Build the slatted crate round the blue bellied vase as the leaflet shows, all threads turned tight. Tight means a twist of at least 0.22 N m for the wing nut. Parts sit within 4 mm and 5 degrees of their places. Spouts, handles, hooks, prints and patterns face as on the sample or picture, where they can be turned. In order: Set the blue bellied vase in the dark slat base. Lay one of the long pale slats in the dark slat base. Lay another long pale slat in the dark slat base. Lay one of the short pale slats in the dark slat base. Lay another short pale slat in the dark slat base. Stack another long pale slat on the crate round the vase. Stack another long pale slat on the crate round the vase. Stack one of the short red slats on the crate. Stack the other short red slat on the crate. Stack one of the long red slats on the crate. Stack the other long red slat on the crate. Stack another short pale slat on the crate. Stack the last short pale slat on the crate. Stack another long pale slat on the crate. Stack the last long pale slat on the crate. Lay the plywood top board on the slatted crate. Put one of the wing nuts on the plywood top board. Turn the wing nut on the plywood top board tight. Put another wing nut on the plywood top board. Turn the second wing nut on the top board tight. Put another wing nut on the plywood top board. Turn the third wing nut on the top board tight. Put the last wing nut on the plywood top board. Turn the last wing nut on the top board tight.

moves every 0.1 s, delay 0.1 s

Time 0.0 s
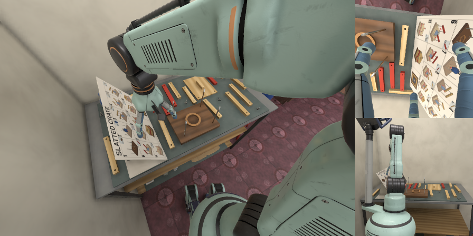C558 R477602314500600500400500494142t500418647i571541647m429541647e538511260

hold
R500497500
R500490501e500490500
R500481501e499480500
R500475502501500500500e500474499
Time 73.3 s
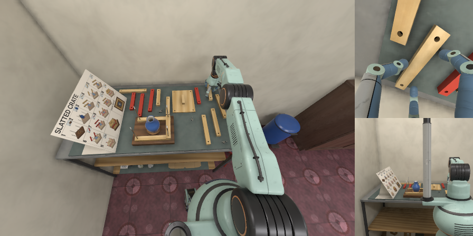C558 R563678424503600508400503503075t500480647i550529647m450529647e557596334

hold
hold
Rt500504501m507496500
Rt500508498
Rt500509497i493495500m507496500
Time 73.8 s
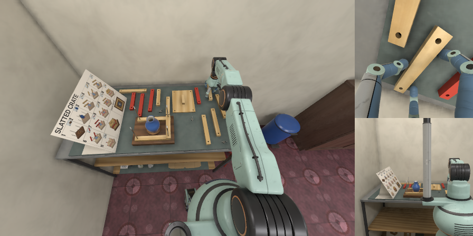C558 R563679424503600508400503503074t500480647i550529647m451528647e557598334

Rt500510496m507496500
Rt500508497m506497500
Rt500507498m506496500
Ri498497500m504495500
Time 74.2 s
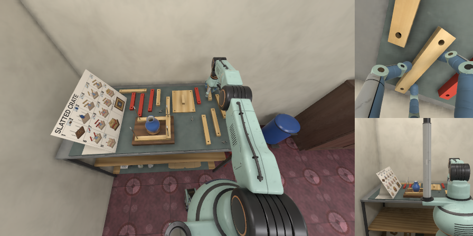C558 R563679424503600508400503503060t500488645i546527647m458526647e557598334

Ri499497500
Rm502495500
Ri500497500m501495500
Rm500495500
hold
R500499500
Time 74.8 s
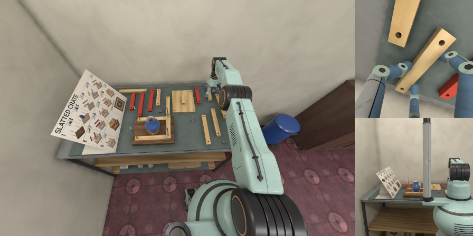C558 R563679424503600508400503503060t500488645i546528647m458526647e557598334

R500489500
R498478498500502500500
R489471492500507500500
R478469485500513500500
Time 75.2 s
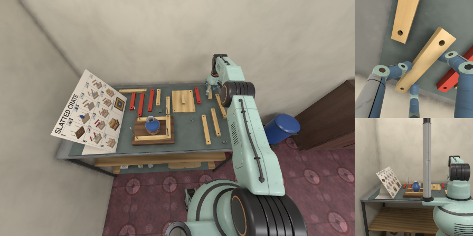C558 R562673423503600508400503506060t500488645i546528647m458525647e557592334

R467468477500519500500
R459468472500525500500
R457471470499528500500
R456474470499530501500
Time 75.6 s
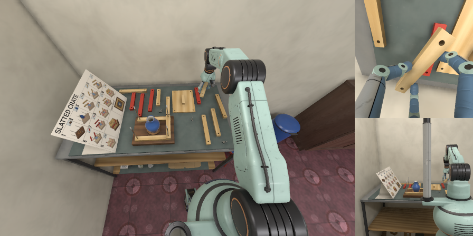C558 R547659413506600508407503537060t500488645i546528647m458525647e549567329

R455475470500533501500
R455476469500535501500
R454477469499538501500
R455478469499539501500
